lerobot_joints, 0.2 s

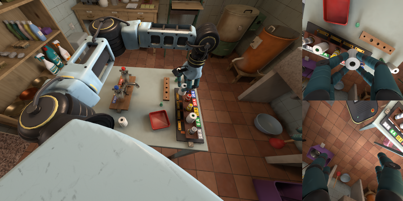R joints 111 76 -88 117 105 -108 -25, 388 -322 254, 0 0 -100, 38 93 0, 112, tips 19 -66 131, 19 66 131, -19 66 131, -19 -66 131. L joints 98 31 -92 96 -84 92 121, 475 93 164, 0 1 -100, 56 83 1, 15, tips 19 15 131, 19 -16 130, -19 -16 131, -19 15 130. Torso joints 705. Base. Head 35 57. Camera 111 39 542, 44 31 -84, 57 -82 0
{"right_j1.pos": 110.9, "right_j2.pos": 76.4, "right_j3.pos": -87.9, "right_j4.pos": 116.9, "right_j5.pos": 104.8, "right_j6.pos": -107.6, "right_j7.pos": -25.0, "right_grip.pos": 100, "right_thumb_x.pos": 18.6, "right_thumb_y.pos": -65.9, "right_thumb_z.pos": 131.2, "right_index_x.pos": 18.6, "right_index_y.pos": 65.7, "right_index_z.pos": 131.2, "right_middle_x.pos": -18.6, "right_middle_y.pos": 65.7, "right_middle_z.pos": 131.2, "right_ring_x.pos": -18.6, "right_ring_y.pos": -65.7, "right_ring_z.pos": 131.2, "left_j1.pos": 97.8, "left_j2.pos": 31.2, "left_j3.pos": -92.2, "left_j4.pos": 96.0, "left_j5.pos": -83.6, "left_j6.pos": 91.7, "left_j7.pos": 120.6, "left_grip.pos": 14, "left_thumb_x.pos": 19.0, "left_thumb_y.pos": 15.3, "left_thumb_z.pos": 130.7, "left_index_x.pos": 18.6, "left_index_y.pos": -16.3, "left_index_z.pos": 130.4, "left_middle_x.pos": -18.6, "left_middle_y.pos": -15.8, "left_middle_z.pos": 130.6, "left_ring_x.pos": -18.6, "left_ring_y.pos": 15.5, "left_ring_z.pos": 130.4, "t1.pos": 705.1, "forward.pos": 0.0, "left.pos": 0.0, "turn_left.pos": 0.0, "pan.pos": 35.0, "tilt.pos": 57.0}

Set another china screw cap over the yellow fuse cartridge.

{"right_j1.pos": 111.0, "right_j2.pos": 76.5, "right_j3.pos": -87.9, "right_j4.pos": 116.9, "right_j5.pos": 104.9, "right_j6.pos": -107.6, "right_j7.pos": -25.0, "right_grip.pos": 100, "right_thumb_x.pos": 18.6, "right_thumb_y.pos": -65.8, "right_thumb_z.pos": 131.2, "right_index_x.pos": 18.6, "right_index_y.pos": 65.7, "right_index_z.pos": 131.2, "right_middle_x.pos": -18.6, "right_middle_y.pos": 65.7, "right_middle_z.pos": 131.2, "right_ring_x.pos": -18.6, "right_ring_y.pos": -65.7, "right_ring_z.pos": 131.2, "left_j1.pos": 97.3, "left_j2.pos": 23.3, "left_j3.pos": -93.0, "left_j4.pos": 94.3, "left_j5.pos": -83.4, "left_j6.pos": 89.6, "left_j7.pos": 136.9, "left_grip.pos": 1, "left_thumb_x.pos": 18.5, "left_thumb_y.pos": 5.1, "left_thumb_z.pos": 126.8, "left_index_x.pos": 19.6, "left_index_y.pos": -1.3, "left_index_z.pos": 124.4, "left_middle_x.pos": -18.1, "left_middle_y.pos": -0.4, "left_middle_z.pos": 124.5, "left_ring_x.pos": -17.6, "left_ring_y.pos": 0.5, "left_ring_z.pos": 124.4, "t1.pos": 704.9, "forward.pos": -0.2, "left.pos": 0.1, "turn_left.pos": 0.0, "pan.pos": 35.0, "tilt.pos": 57.0}
